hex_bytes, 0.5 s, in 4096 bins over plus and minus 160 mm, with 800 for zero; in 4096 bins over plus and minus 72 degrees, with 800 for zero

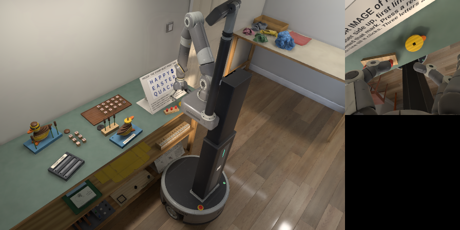R 166 1307 1636, 6 99 -11, 96 -3 28, 50, tips 0 -38 159, 30 124 157, 0 35 162, -30 125 157. Base. Camera 2202, 6 67 74, 100 -8 0

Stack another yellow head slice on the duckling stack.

94891189A8168038B8ACF800800800800800800800800800800800800800800800
